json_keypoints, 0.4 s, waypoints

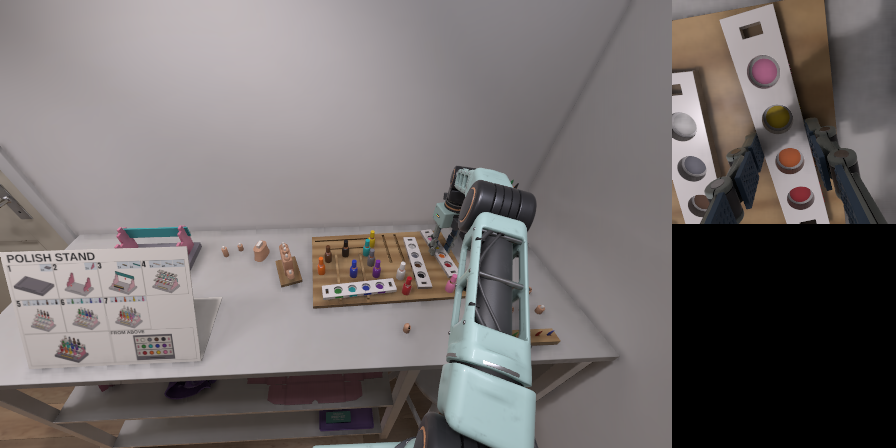R 657 -256 37, 0 0 -100, 15 -99 0, 43. Base. Head -2 40. Camera 5 132 713, 76 -3 -65, -3 -100 0
{"arm": {"points": [657.2, -256.0, 156.9, 652.3, -224.6, 37.0, 661.5, -287.0, 36.9]}, "base": [0.0, 0.0, 0.000], "head": [-0.034, 0.703]}

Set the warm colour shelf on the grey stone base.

{"arm": {"points": [663.0, -230.7, 182.3, 659.7, -204.9, 62.2, 665.1, -258.0, 62.5]}, "base": [0.0, 0.1, 0.000]}
